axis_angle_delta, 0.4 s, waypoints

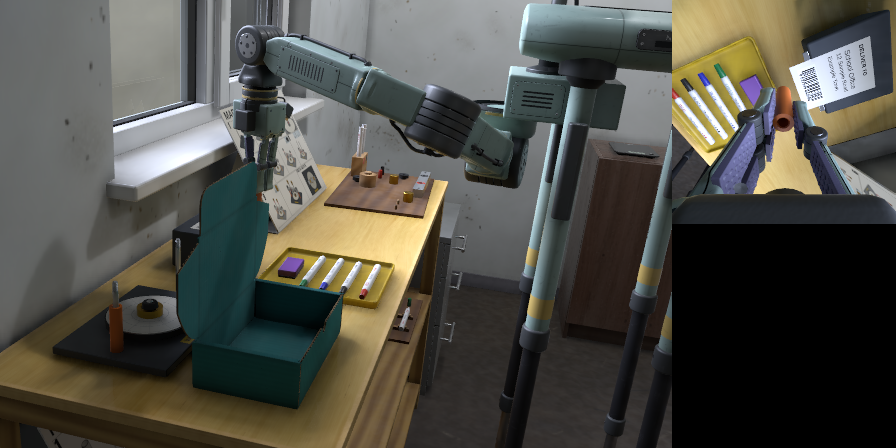R 651 223 184, 0 -1 -100, 93 -37 0, 16. Base. Camera 229 1382 521, 21 -92 -32, -97 -25 7

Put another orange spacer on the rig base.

position: 4.9 14.6 1.4; rotation: 0.02 -0.03 1.00 17.3; gripper: 0.7
